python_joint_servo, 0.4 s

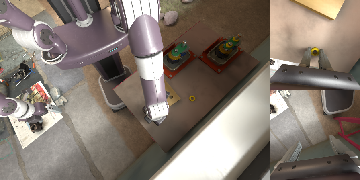R joints 38 11 39 114 0 16 -38, 284 -362 861, 0 0 -100, 0 100 0, 94. L joints -10 41 26 75 0 37 -61, 511 110 835, 0 0 -100, 94 33 0, 27. Torso joints 684. Base. Camera 567 42 1453, -34 7 -94, 42 91 -8
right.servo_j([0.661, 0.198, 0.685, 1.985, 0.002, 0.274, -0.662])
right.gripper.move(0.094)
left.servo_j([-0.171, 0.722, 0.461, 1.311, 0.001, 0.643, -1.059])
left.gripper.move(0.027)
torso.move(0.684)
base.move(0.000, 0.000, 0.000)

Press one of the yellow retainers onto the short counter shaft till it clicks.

left.servo_j([-0.163, 0.689, 0.469, 1.339, 0.008, 0.637, -1.071])
left.gripper.move(0.000)
